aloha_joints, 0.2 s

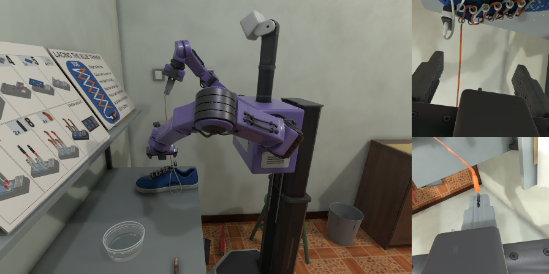R joints 130 55 93 109 -26 -135 21, 451 -226 439, 37 -5 -93, 92 -10 37, 2. L joints 120 31 50 110 -9 -22 118, 469 -47 186, 6 -78 -62, 100 8 0, 94. Torso joints 738. Base. Camera 379 862 567, -11 -94 -31, -99 10 2
[2.099, 0.533, 0.873, 1.919, -0.158, -0.384, 2.061, 1.00, 2.266, 0.958, 1.626, 1.896, -0.449, -2.349, 0.369, 0.02, 0.738, 0.000, 0.000, 0.000]

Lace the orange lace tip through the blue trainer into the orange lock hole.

[2.099, 0.533, 0.873, 1.918, -0.157, -0.385, 2.061, 1.00, 2.265, 0.958, 1.626, 1.896, -0.450, -2.349, 0.369, 0.00, 0.738, 0.000, 0.000, 0.000]
